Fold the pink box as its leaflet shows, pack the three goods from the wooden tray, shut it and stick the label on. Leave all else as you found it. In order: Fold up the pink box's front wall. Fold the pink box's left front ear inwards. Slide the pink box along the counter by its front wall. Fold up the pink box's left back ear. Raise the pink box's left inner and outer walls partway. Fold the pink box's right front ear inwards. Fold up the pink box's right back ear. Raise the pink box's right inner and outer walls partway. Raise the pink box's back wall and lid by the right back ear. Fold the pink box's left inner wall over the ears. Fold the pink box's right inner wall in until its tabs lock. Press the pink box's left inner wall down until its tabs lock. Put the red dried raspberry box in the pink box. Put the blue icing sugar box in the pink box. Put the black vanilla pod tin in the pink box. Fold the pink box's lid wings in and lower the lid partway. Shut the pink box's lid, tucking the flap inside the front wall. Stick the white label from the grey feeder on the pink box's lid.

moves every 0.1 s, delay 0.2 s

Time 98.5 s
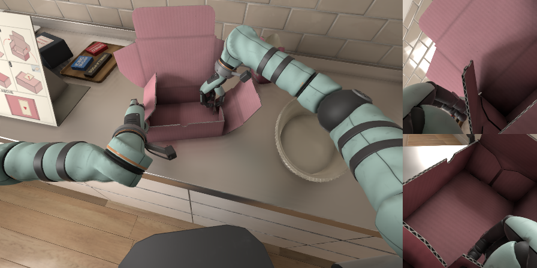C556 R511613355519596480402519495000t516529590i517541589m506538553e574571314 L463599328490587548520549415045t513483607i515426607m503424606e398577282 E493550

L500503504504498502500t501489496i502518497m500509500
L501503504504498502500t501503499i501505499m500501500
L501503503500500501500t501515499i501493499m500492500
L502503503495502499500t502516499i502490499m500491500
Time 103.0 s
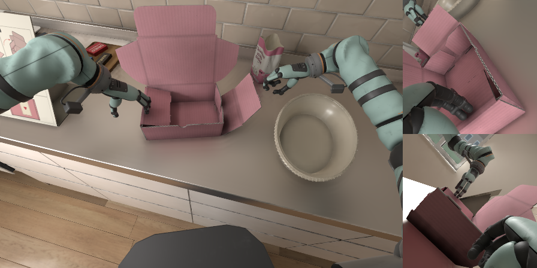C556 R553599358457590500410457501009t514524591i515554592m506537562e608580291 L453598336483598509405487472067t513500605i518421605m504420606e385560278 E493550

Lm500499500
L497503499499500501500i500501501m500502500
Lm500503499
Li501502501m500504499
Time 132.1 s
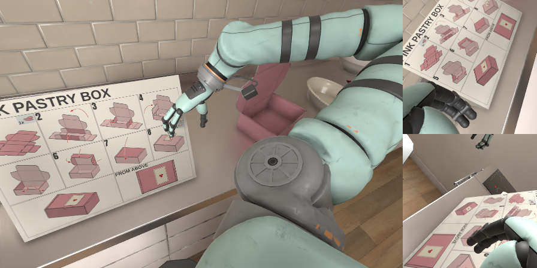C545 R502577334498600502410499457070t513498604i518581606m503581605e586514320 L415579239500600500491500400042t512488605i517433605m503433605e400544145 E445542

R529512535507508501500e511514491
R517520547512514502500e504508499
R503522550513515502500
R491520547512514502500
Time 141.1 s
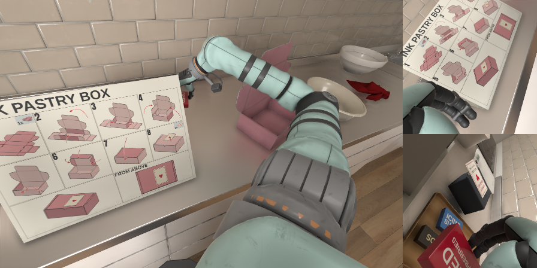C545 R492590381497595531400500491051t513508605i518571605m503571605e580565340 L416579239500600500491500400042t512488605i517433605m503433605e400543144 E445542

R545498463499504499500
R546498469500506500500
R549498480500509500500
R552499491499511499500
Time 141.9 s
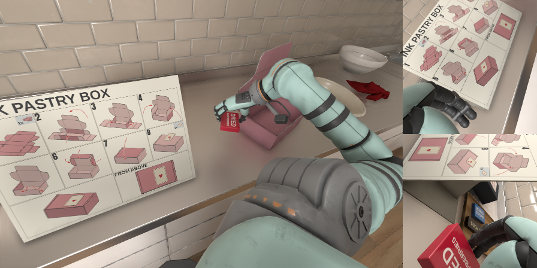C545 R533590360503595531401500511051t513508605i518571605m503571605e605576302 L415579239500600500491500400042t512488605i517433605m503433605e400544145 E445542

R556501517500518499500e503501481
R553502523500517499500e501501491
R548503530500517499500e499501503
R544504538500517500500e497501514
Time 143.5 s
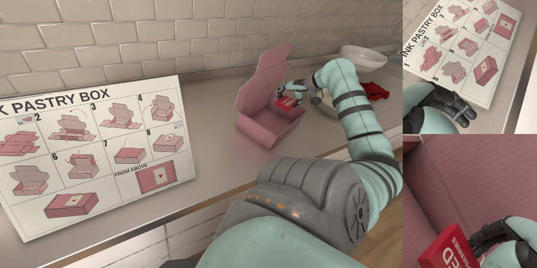C545 R591598399523595522431500573051t513508605i518571605m503571605e602579306 L415579239500600500491500400042t512488605i517433605m503433605e400544145 E445542

R498530500
R500526499
R500518499
R500510499t500508499i499495500e495509500
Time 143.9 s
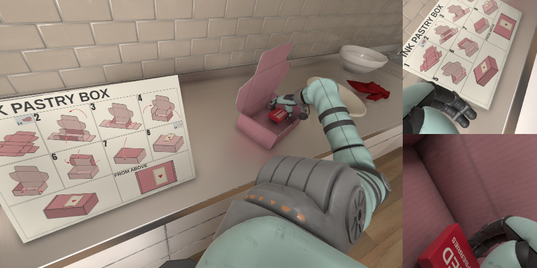C545 R590614399523595522431500573051t513508605i518571605m503571605e599588304 L415579239500600500491500400042t512488605i517433605m503433605e400544144 E445542

R500504499t500503500i500498500m500499500
Rt500499500i500501500m500501500
Rt500499500i500502500m500502500
Rt500499500i500502500m500502500
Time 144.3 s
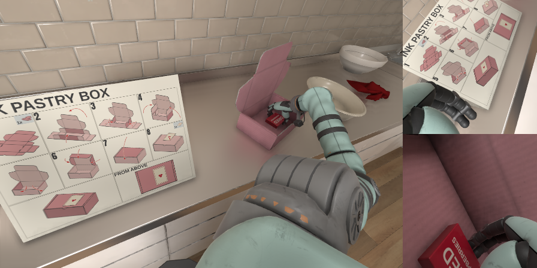C545 R590619400522595522432500573052t513507604i517571605m503571605e597591304 L415579239500600500491500400042t512488605i517433605m503433605e400543144 E445542

Rt500498500i500502500m500503500
Rt500495500i500505500m500505500
hold
hold
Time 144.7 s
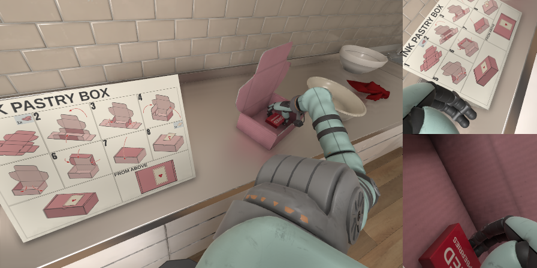C545 R590620399523595522432500573056t513505604i518574605m503574605e597591304 L415579239500600500491500400042t512488605i517433605m503433605e400543144 E445542

hold
hold
hold
R501477498
R502457496
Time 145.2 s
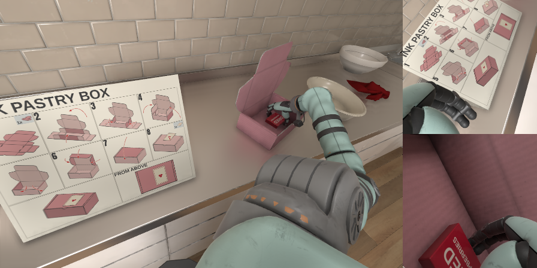C545 R590620399523595522432500573065t513501604i518578605m503578605e597591304 L415579239500600500491500400042t512488605i517433605m503433605e400543144 E445542

R501452494499499500500
R497455491499497500500
R487466480498492500500e510484492
R476478467497486501500
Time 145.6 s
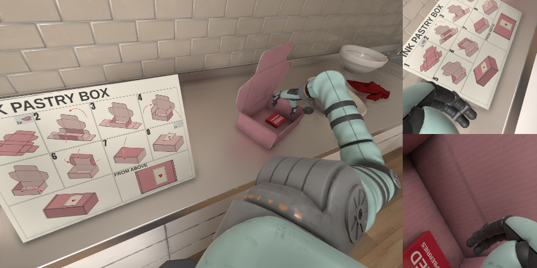C545 R590603398523595521431500572065t513501604i518578605m503578605e601583304 L415579239500600500491500400042t512488605i517433605m503433605e400543144 E445542

R469486459495482501500
R465489455494479501500
R465491455494479502500
R465492458494480502500t500497500i500503500m500503500e506491488
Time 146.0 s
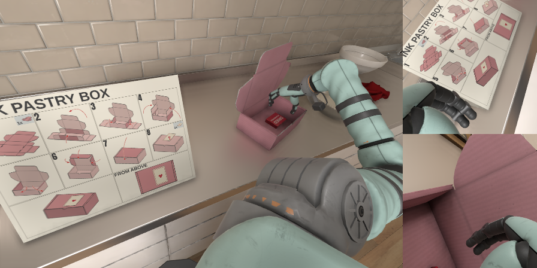C545 R579594383518596521416504555065t513501604i518578605m503578605e606577299 L415579239500600500491500400042t512488605i517433605m503433605e400544144 E445542

R459493463494478502500t500496500i500504500m500504500e503493497
R452494469493476502500e501490509
R447497478493476501500e497489523
R444498485493475501500e492488535
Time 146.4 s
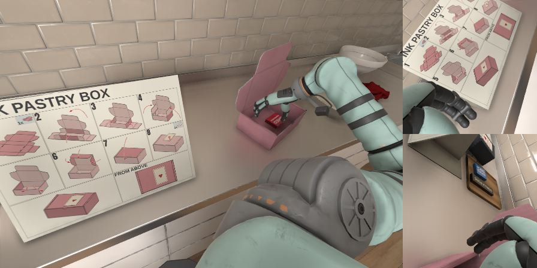C545 R561591366510598518403506525071t513498604i518581605m503581605e609573294 L415579239500600500491500400042t512488605i517433605m503433605e400544145 E445542

R442498487493475502500e487489541
R442499488493476502500e482490544
R444499493494478502500
R446499499495480502500
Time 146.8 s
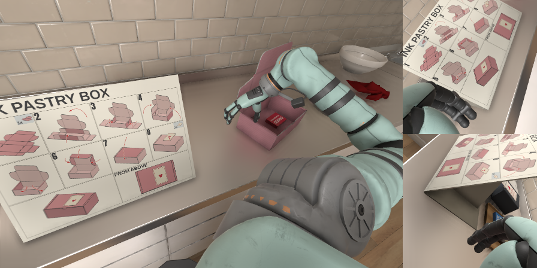C545 R537591359504599510401506487073t513497604i518582605m503582605e606567307 L415579239500600500491500400042t512488605i517433605m503433605e400543144 E445542

R447500508496484502500
R448501518497488502500
R450503527498492501500
R453504532499495501500
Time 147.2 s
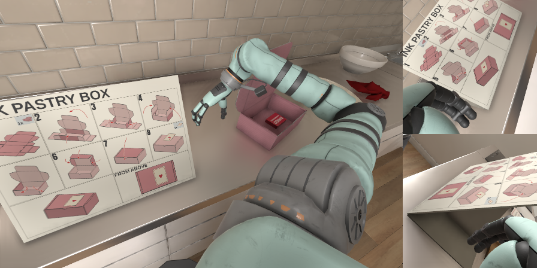C545 R513592360502600503408502460073t513497604i518582605m503582605e593561328 L415579239500600500491500400042t512488605i517433605m503433605e400544144 E445542

R457503532500497502500e456484531
R461502531501498502500
R459504528501498501500e452532523
R453507524501497501500
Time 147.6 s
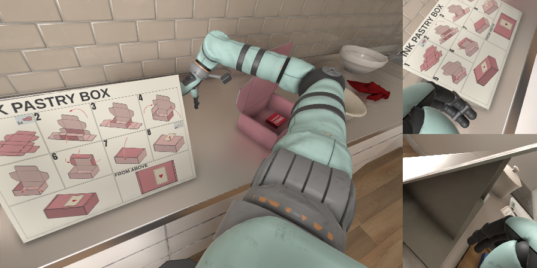C545 R493594373501600499412501453073t513497604i518582605m503582605e574551344 L416579239500600500491500400042t512488605i517433605m503433605e400543144 E445542

R447512516
R445515509
R444517504
R444518501
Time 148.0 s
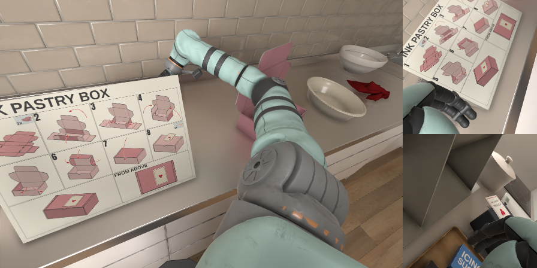C545 R472599382501600499414500450073t513497604i518582605m503582605e551563353 L416579239500600500491500400042t512488605i517433605m503433605e400543144 E445542

R459513499
R482505498
R496499499501499501500
R501498499
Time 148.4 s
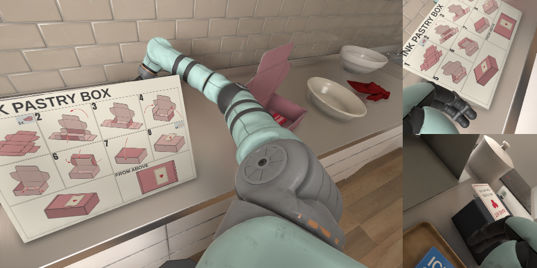C545 R453606383501600499413500450073t513497604i518582605m503582605e530570354 L416579239500600500491500400042t512488605i517433605m503433605e401543144 E445542

Rt500501500m500499500
R502506497t500505500i500495500m500495500
R504517493500499501500
R505523492t500504500
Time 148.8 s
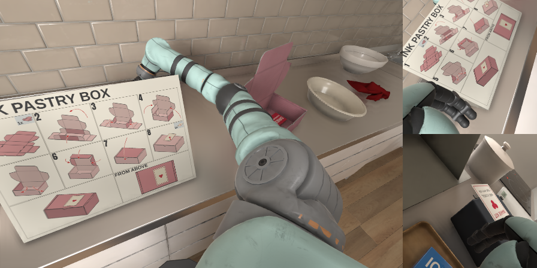C545 R452607383500600500414500449072t513497604i518582605m503581605e528570354 L416579239500600500491500400042t512488605i517433605m503433605e400543144 E445542

R504523495500499501500t500504500
R502518498t500509500i500495500m500497500
R501512499t499500500i500499500m500499500
R501506499t500498500
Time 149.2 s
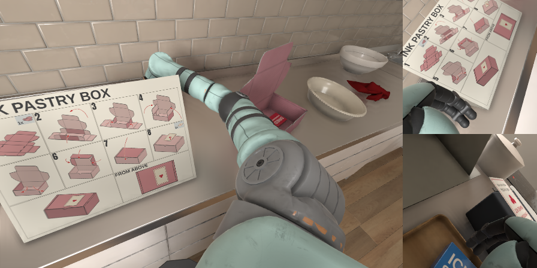C545 R454617381499600499415499448062t513503605i518577605m503577605e531576352 L416579239500600500491500400042t512488605i517433605m503433605e400543144 E445542

Rm500501500
hold
Rt500503500i500497500m500496500
Rt500505500i500495500m500495500
Rm500495500
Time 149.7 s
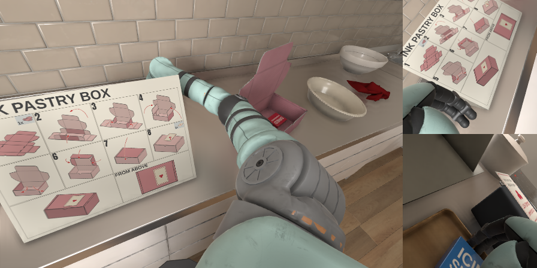C545 R454619381499600499415499448061t513503605i518576605m503576605e531577352 L416579239500600500491500400042t512488605i517433605m503433605e401543144 E445542

Rt500504500i500495500m500495500
Rt500501500i500499500m500499500
Rt500506500i500497500m500499500
Rt500511500i500495500m500498500
Rt500512500i500494500
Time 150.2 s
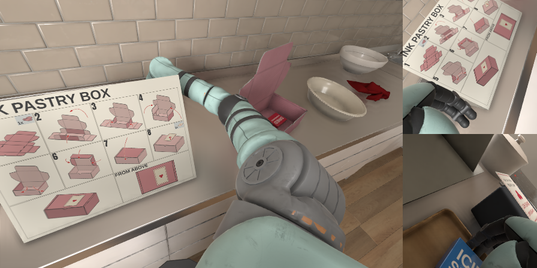C545 R454619381499600499415499448053t513506605i518572605m503572605e531577352 L416579239500600500491500400042t512488605i517433605m503433605e401543144 E445542

Rt501512499i500493499m500496499
Rt501511499i500492500m500495499
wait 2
R502478496
R506457495
R513454496
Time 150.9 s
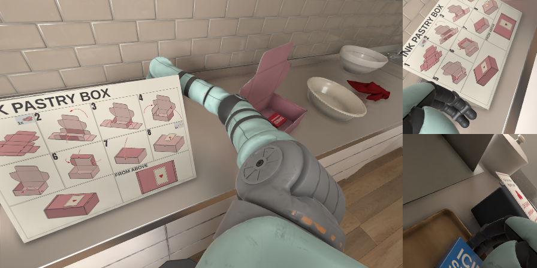C545 R454618380499600499415499448051t513507605i518571606m503571605e531577352 L416579239500600500491500400042t512488605i517433605m503433605e401543144 E445542

R522460496
R536467499
R548475500
R555481497
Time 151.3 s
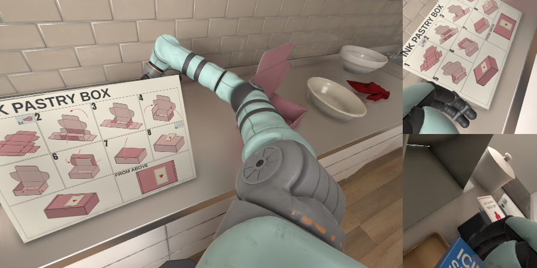C545 R461600379499600500415499448051t513507605i518571606m503571605e538569354 L416579239500600500491500400042t512488605i517433605m503433605e401543144 E445542

R557485492499501500500
R556489484499503500500
R552492476499503499500e552486476
R550495470499503499500e546512473
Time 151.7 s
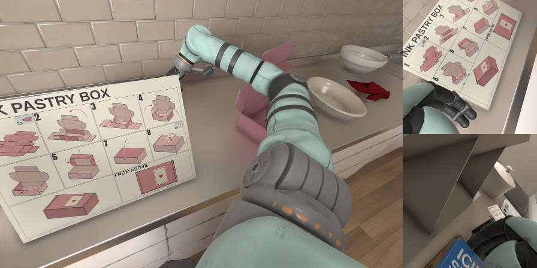C545 R485593377498600500414498449051t513507605i518571606m503571605e560559351 L416579239500600500491500400042t512488605i517433605m503433605e400543144 E445542

R552497469499505500500e548523466
R554497472500507500500e545521462
R555498475499509499500
R556498482499514499500
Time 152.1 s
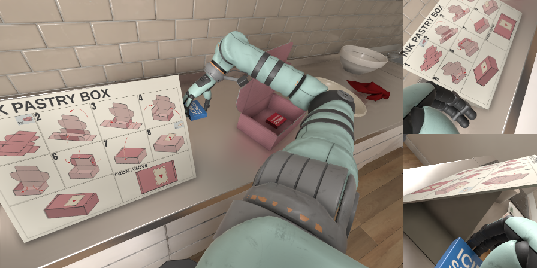C545 R507591365498600500410498455051t513507605i518571606m503571605e583560338 L416579239500600500491500400042t512488605i517433605m503433605e400543144 E445542

R557499490499519499500
R559499497499523499500
R561499502500525499500
R561500506500527499500
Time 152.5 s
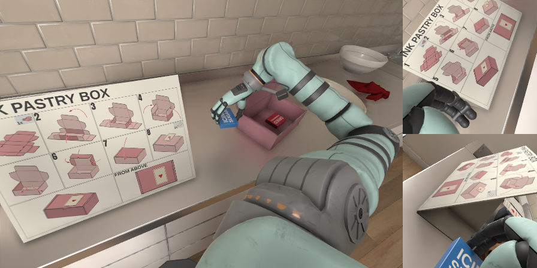C545 R531591359498600500402498478051t513507605i518571606m503571605e599568318 L415579239500600500491500400042t512488605i517433605m503433605e400543144 E445542

R558501509499529499500
R550502514499529500500e507507473
R540503519500529499500e502509484
R530505524500528499500e500506493
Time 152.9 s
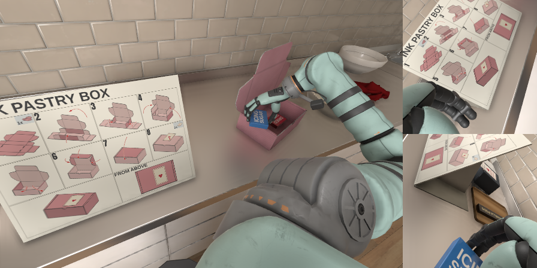C545 R556591363498600500402498519051t513507605i518571606m503571605e608571300 L415579239500600500491500400042t512488605i517433605m503433605e400543145 E445542

R523506528500527499500e498505501
R520507531501528499500e497505505
R517506530501526500500
R511503518501517500500
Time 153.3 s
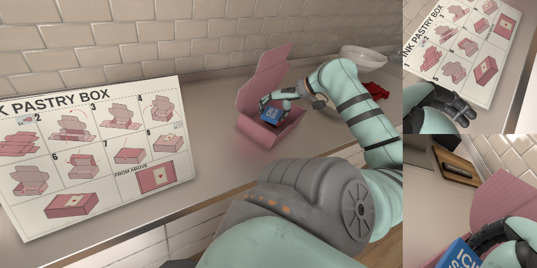C545 R568594374499600500418499558051t513507605i518571606m503571605e608574297 L415579239500600500491500400042t512488605i517433605m503433605e400544145 E445542

hold
hold
R501498499
R500501500
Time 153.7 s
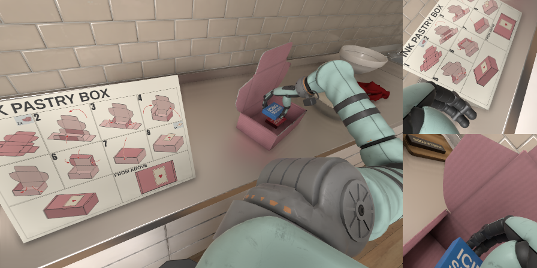C545 R572596381499600501431498573051t513507605i518571606m503571605e607575298 L415579239500600500491500400042t512488605i517433605m503433605e400543144 E445542

R499514501
R499528502
R499533502
R499532502
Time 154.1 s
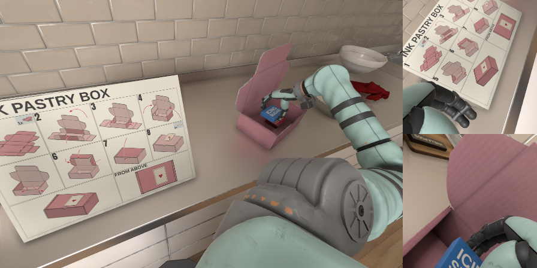C545 R572601382499600501431498573051t513507605i518571606m503571605e606577298 L415579239500600500491500400042t512488605i517433605m503433605e400543145 E445542

R499529501e490522498
R500526499e490520497
R500518499
R500510499t500508500i499495500m500497500
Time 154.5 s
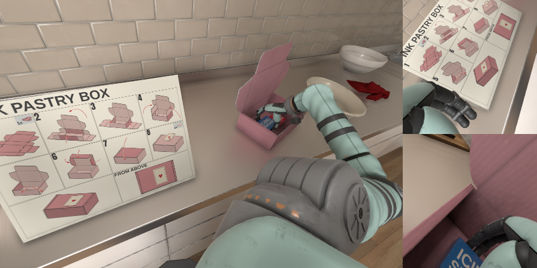C545 R571615382499600501431498573051t513507605i518571606m503571605e602586297 L415579239500600500491500400042t512488605i517433605m503433605e400543144 E445542

Rt500503500i500498500m500499500
Rt500499500i500501500m500501500
Rt500499500m500501500
Rt500498500i500502500m500502500
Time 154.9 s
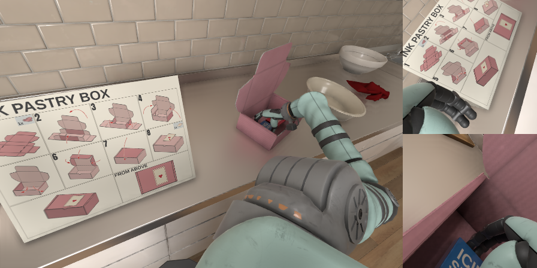C545 R571620383499600501431498573053t513506605i518572606m503572605e600590296 L415579239500600500491500400042t512488605i517433605m503433605e400544145 E445542

Rt500498500i500502500m500503500
Rt500494500i500506500m500506500
Rt500495500i500505500m500505500
hold
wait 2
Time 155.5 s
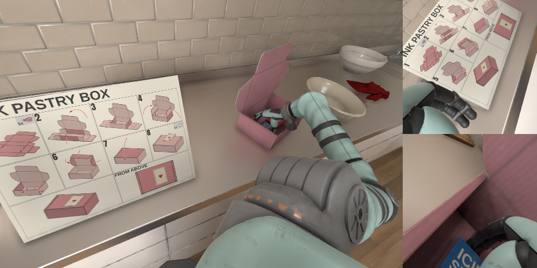C545 R571620383499600501432498573064t513501605i518577606m503578605e600590296 L415579239500600500491500400042t512488605i517433605m503433605e400544145 E445542

hold
R501478498
R502458497
R501452495500498500500
R499455492500496500500e511474503
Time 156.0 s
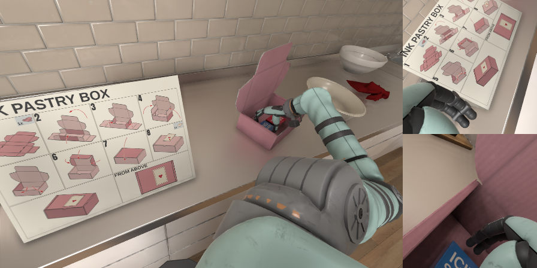C545 R572614382499600502431498573066t513500605i518578606m503579605e602588296 L415579239500600500491500400042t512488605i517433605m503433605e400544144 E445542

R494465484500489500500e508482498
R488476476500482500500e506488495
R485483471499478500500e505490494
R482487469499476500500t500502500i500499500m500497500
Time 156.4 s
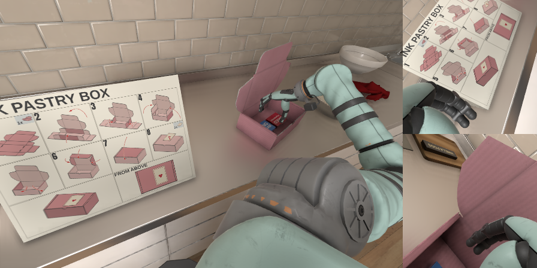C545 R570597377499600502423498564066t513500605i518578606m503579605e607576297 L415579239500600500491500400042t512488605i517433605m503433605e400543144 E445542

R472490472500474500500t500505500i500496500m500495500
R462493476499473500500m500495500
R452496484499474500500t500505500i500496500m500495500
R444498492499476500500t500504500i500496500
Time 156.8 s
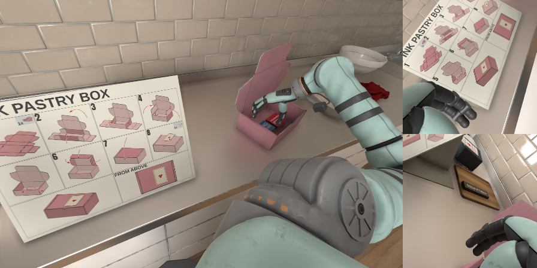C545 R559592365500600502405499531061t513503605i518576606m503575605e608573296 L415579239500600500491500400042t512488605i517433605m503433605e399544145 E445542

R441499495499476500500t500502500i500499500m500499500
R441499496500477501500t500506500i500497500m500498500e478496545
R442499499500479501500t499500500i500501500m500499500e473496546
R445500504500481501500t500504500i500498500m500498500
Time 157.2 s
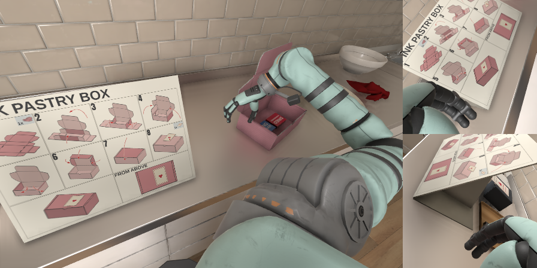C545 R535592361501600500400501494053t513507605i518573606m503572605e604569310 L415579239500600500491500400042t512488605i517433605m503433605e400544144 E445542

R448501513500485501500t500499500i500499500m500501500
R450502521500489501500m500501500
R452503529501492501500m500501500
R454503535501495501500
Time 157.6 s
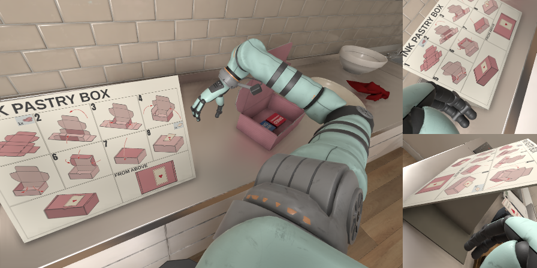C545 R511593365501600499405500469050t513509605i518571606m503571605e591565330 L415579239500600500491500400042t512488605i517433605m503433605e400544144 E445542

R456505536501496501500t500499500e450498532
R456508535502497501500e447515527
R454512531502498501500
R453517526
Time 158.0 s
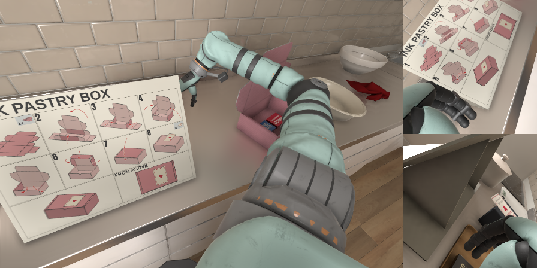C545 R491595379501600499408500460051t513508605i518571606m503572605e571559346 L415579239500600500491500400042t512488605i517433605m503433605e400543144 E445542

R451522521502499501500
R454523516
R471514508
hold
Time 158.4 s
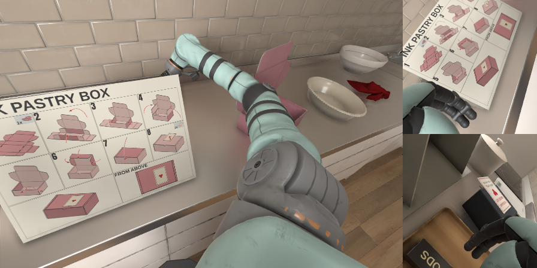C545 R471604390500600499409500458051t513508605i518571606m503572605e546568353 L416578239500600500491500400042t512488605i517433605m503433605e400543144 E445542

R500499499501500500500
hold
hold
hold
